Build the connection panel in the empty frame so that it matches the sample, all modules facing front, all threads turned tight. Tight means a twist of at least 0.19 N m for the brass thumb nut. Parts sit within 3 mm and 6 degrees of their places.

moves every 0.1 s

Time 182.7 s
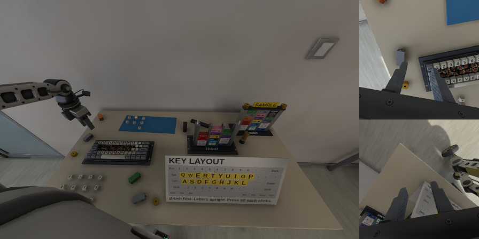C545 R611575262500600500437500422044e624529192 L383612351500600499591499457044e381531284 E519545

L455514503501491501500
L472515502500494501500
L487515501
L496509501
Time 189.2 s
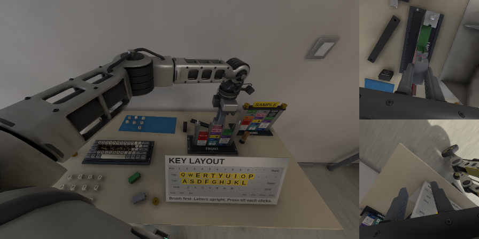C545 R611575262500600500437500423044e624529192 L542591342500600499498499400021e473530322 E519545

L499504500
L499507500
L500508500
L500506500
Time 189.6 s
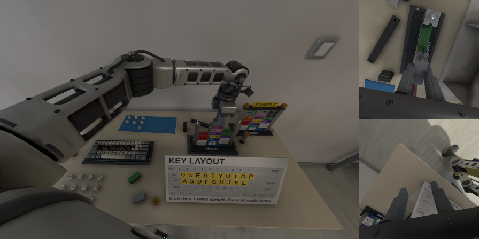C545 R611575262500600500437500423044e624529192 L542594342500600500497500400021e473531322 E519545

L500503500
L500501500
hold
hold
L500504500
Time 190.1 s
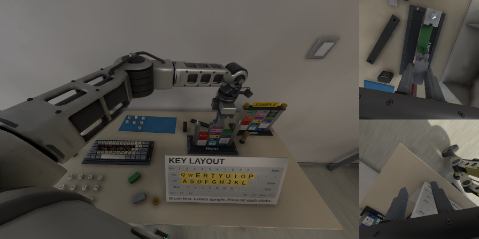C545 R611575262500600500437500423044e624529192 L542594342500600500497500400021e473531322 E519545

L500507500
L500509500
L500508500
L500505500
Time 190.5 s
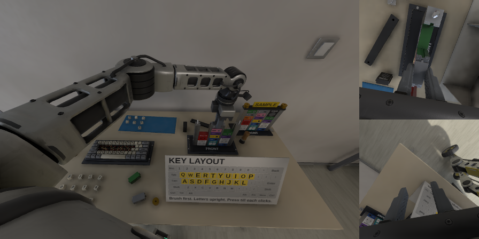C545 R611575262500600500437500422044e624529192 L542597342500600500497500400021e473533321 E519545

L500502500
hold
hold
L500500500501500501523
hold
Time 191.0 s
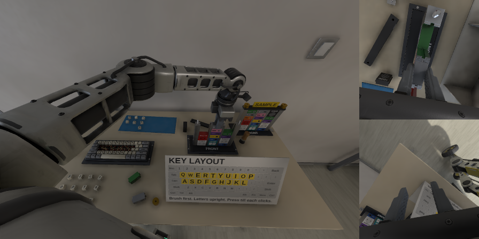C545 R611575262500600500437500422044e624529192 L542598342500600501497501400022e474533321 E519545

L500500500500500500500
hold
L500499500
L500495500
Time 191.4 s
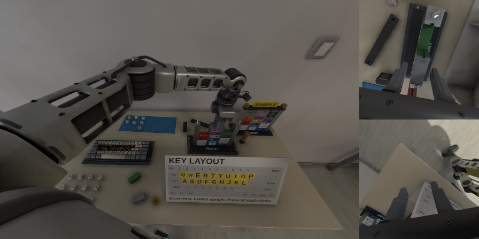C545 R611575262500600500437500422044e624529192 L542598342500600501497501400044e474533321 E519545

L500489500
L500480500
L500472500
L500469500
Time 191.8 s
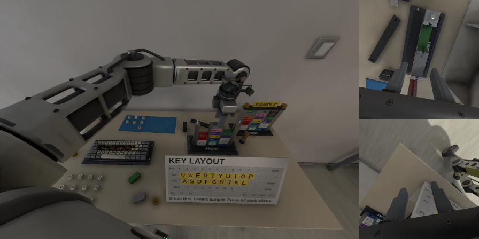C545 R611575262500600500437500422044e624529192 L542590342500600501497501400044e473529322 E519545

L500470500
L500477500
L500485500
L500493500
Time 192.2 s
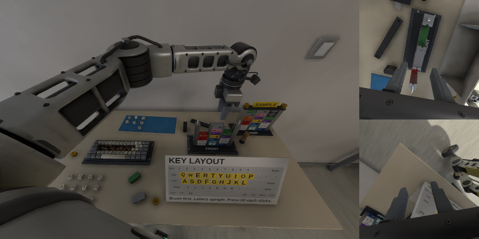C545 R611575262500600500437500422044e624529192 L542580342500600501497501400044e473524322 E519545

hold
hold
hold
B498500496
B495500489
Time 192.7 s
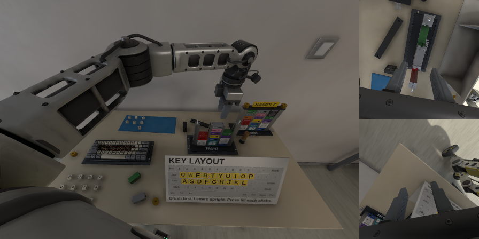C545 R611575262500600500437500422044e624529191 L542580342500600501497501400044e473524321 E519545

B492500481
B489500473
R500500499 B487500466
L501500499 B484501459
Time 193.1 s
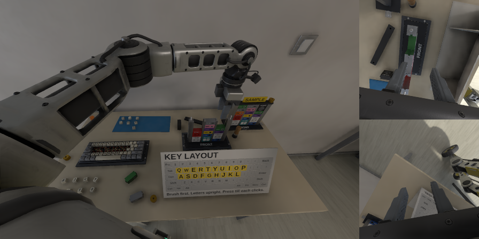C545 R611575262500600500437500423044e624529191 L542580342500600501497501400044e473524322 E519545

B481501452
R500500499 B478501446
B475501440
B473502434
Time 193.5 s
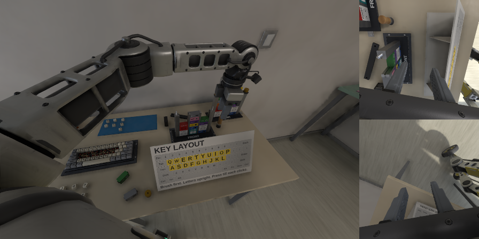C545 R611575262500600500437500422044e624529191 L542580342500600500497500400044e473524321 E519545

R500500499 L500499500 B472502430
B470502426
B469502423
B468503420
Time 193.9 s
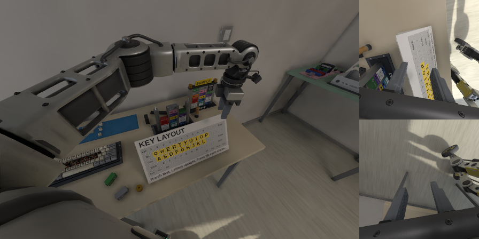C545 R611575261500600500437500422044e624530191 L543580342500600500497500400044e473524321 E519545

L500500499 B467503418
B466503416
R500499499 L500500500500501500500 B466502416
B467502416
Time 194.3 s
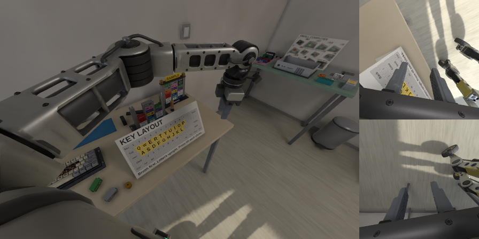C545 R611575261500600500437500422044e624530191 L543580342500600501497501400044e473524321 E519545

L500500500 B467502417
B467503419
B468503422
B470502425
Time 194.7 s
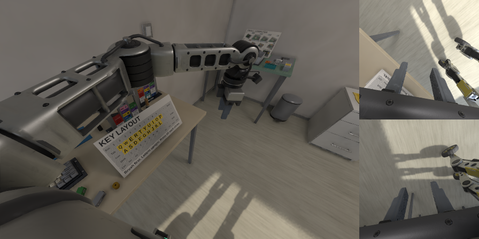C545 R611574261500600500437500422044e624530191 L543580342499600500496500400044e474524322 E519545

B472502429
R500501501 B473502433
L499500500 B475501438
B478501444
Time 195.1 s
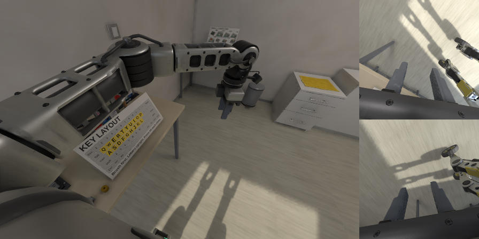C545 R611575261500600500437500422044e624530191 L543580342500600501496501400044e474524322 E519545

R500500501 B480501450
B483501457
L499500501 B485500464
B488500471
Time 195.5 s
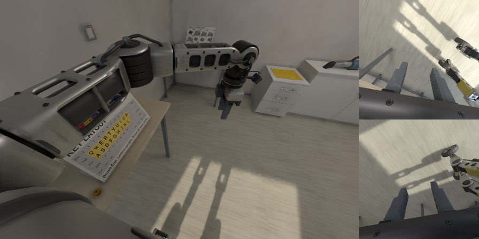C545 R611575262500600500437500422044e623530189 L543580342500600501496501400044e474524321 E519545

R500500501 B491500478
L499500501 B495500486
R499500502 L499500501500499500500
B495500498
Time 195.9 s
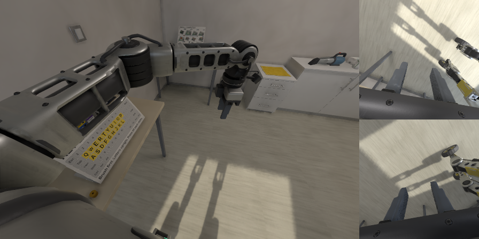C545 R611575262500600500437500423044e624529192 L542580342500600501497501400044e473524322 E519545

B487500496
B476501491
R500499497 B466501487
B457500484
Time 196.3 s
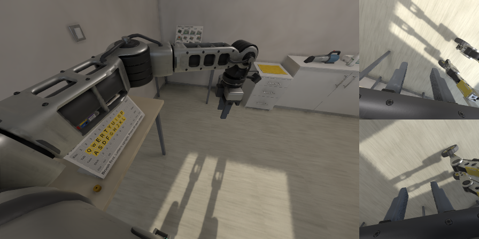C545 R611575262500600500437500422044e623529189 L542580342499600500497500400044e473524319 E519545

B449500482
B443501480
B438502477
B434502476
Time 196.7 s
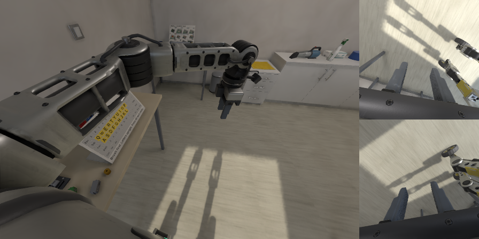C545 R611575262500600500437500422044e622529187 L542580342499600501497501400044e473524318 E519545

B432501475
R500500499 B432501475
B433502475
B436502477
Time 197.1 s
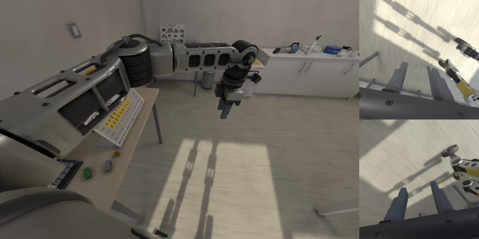C545 R611575262500600500437500422044e624529192 L542580342499600501497501400044e473524322 E519545

B440501478
B445501480
B452501482
B461501486
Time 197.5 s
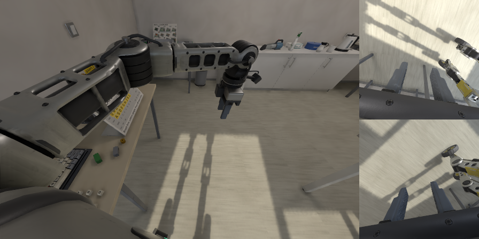C544 R611575262500600500437500422044e624529192 L542579342500600501497501400044e473524322 E519545

R500500502 B470500489
B479500492
L500501501 B489500496
hold
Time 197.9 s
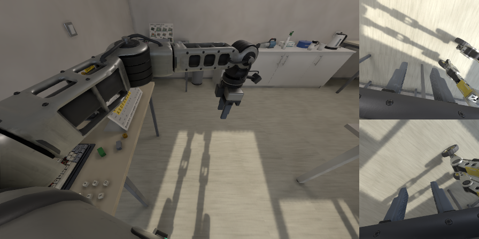C545 R611574262500600500437500423044e624529192 L542579342500600501497501400044e473524322 E519545

hold
hold
hold
hold
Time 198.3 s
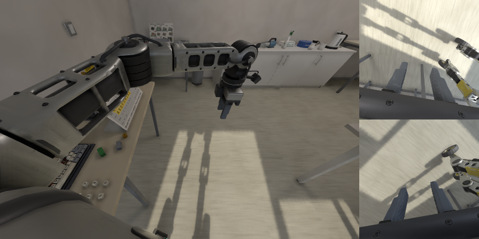C545 R611575262500600500437500422044e624529192 L542580342500600501497501400044e473524322 E519545

hold
hold
B501500503
B503500510
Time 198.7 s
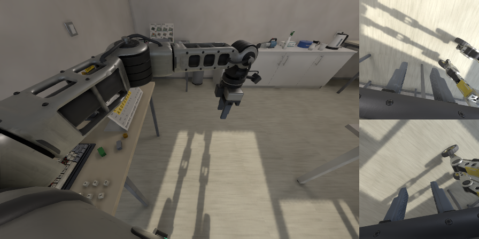C545 R611575262500600500437500422044e624529191 L542580342500600501497501400044e473524322 E519545

B505500519
B507500529
R500500501 L499500501 B510500539
B513501548
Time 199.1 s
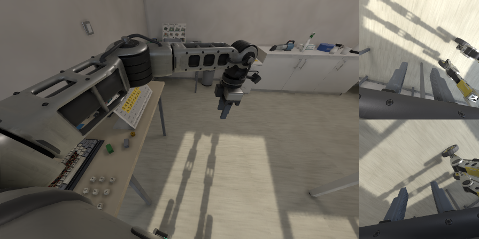C545 R611574262500600500437500422044e623529189 L542580342500600501497501400044e474524322 E519545

B515501555
R499500501 L499500501 B516501562
L499500500 B517501568
B519501573
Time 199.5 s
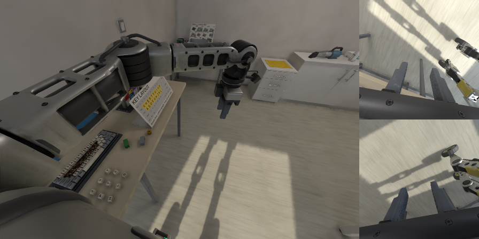C545 R611575262500600500437500423044e623529188 L542580342500600501497501400044e475524322 E519545

R499500501 B520501577
B520502580
B521502581
B521502581
